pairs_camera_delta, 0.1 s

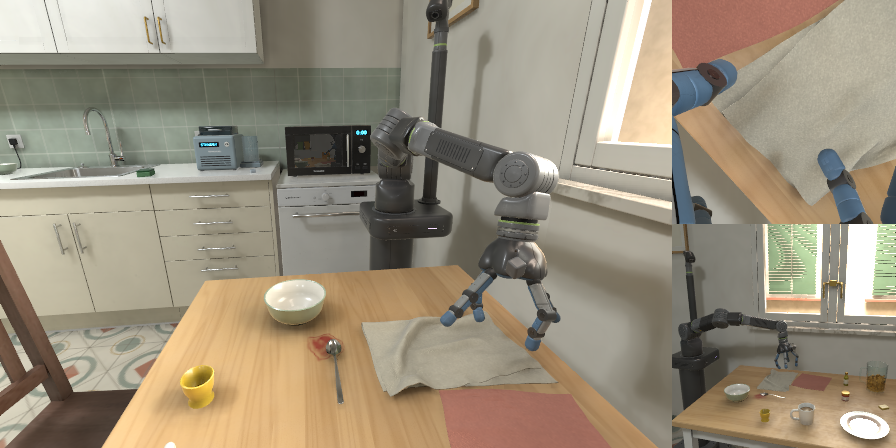R 281 173 531, -10 99 8, -30 -11 95, 90, tips 0 -53 146, 115 0 129, 0 52 146, -114 0 130. Camera 401, -2 -95 -30

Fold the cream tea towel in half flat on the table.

position x=+35 y=+1 z=+33 rotation rx=+6.3 ry=+14.6 rz=-1.8 grip=+1 thumb thumb_x=+0 thumb_y=+0 thumb_z=+0 index index_x=+0 index_y=+0 index_z=+0 middle middle_x=+0 middle_y=+0 middle_z=+0 ring ring_x=-1 ring_y=+0 ring_z=-1
